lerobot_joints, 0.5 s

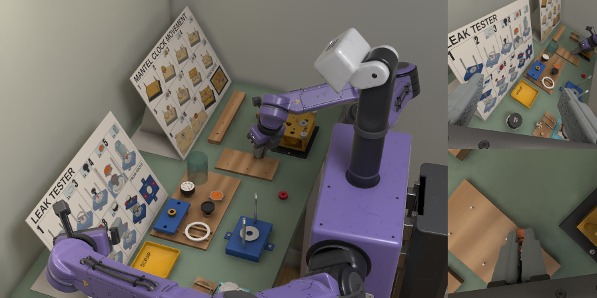R joints 109 112 52 129 30 85 44, 351 -471 30, 22 -20 -96, -67 -74 0, 8. L joints 146 50 29 91 22 -66 124, 563 193 343, 19 -85 -50, -94 -31 16, 94. Torso joints 786. Base. Camera 51 1129 1461, 19 -73 -66, -97 -24 0
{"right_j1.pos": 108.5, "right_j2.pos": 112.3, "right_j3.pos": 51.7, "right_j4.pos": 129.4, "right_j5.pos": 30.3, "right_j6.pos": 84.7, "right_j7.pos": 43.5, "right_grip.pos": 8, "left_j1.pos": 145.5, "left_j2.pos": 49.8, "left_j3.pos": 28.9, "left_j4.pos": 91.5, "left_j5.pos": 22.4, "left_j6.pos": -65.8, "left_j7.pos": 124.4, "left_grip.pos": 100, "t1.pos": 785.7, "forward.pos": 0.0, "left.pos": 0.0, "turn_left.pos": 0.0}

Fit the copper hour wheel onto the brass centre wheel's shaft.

{"right_j1.pos": 108.5, "right_j2.pos": 113.0, "right_j3.pos": 53.8, "right_j4.pos": 130.3, "right_j5.pos": 30.7, "right_j6.pos": 86.8, "right_j7.pos": 41.9, "right_grip.pos": 0, "left_j1.pos": 145.5, "left_j2.pos": 49.8, "left_j3.pos": 28.9, "left_j4.pos": 91.5, "left_j5.pos": 22.4, "left_j6.pos": -65.8, "left_j7.pos": 124.4, "left_grip.pos": 100, "t1.pos": 785.7, "forward.pos": 0.0, "left.pos": 0.0, "turn_left.pos": 0.0}
